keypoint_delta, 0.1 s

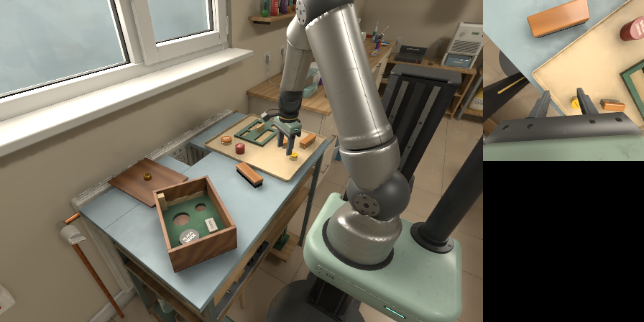R 159 526 791, 0 100 0, -40 0 92, 52. Base. Camera 625, 0 60 80, 100 1 0

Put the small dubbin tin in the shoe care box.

R532510537501500501500500500 B500500500
